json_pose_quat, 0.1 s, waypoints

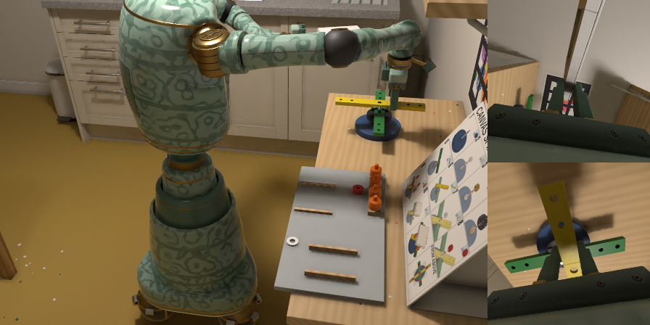R 590 -286 109, -1 1 -100, -53 -85 0, 29. L 540 73 175, 94 -35 -3, 3 0 100, 15. Base. Camera -225 -1453 870, 23 79 -57, 95 -31 -5
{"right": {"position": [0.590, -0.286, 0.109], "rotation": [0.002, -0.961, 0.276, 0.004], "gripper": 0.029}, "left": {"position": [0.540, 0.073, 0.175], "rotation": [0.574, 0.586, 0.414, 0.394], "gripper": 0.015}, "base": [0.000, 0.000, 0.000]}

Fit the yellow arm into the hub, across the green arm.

{"right": {"position": [0.593, -0.286, 0.110], "rotation": [0.004, -0.962, 0.272, 0.001], "gripper": 0.018}, "left": {"position": [0.538, 0.073, 0.175], "rotation": [0.571, 0.586, 0.415, 0.398], "gripper": 0.007}}
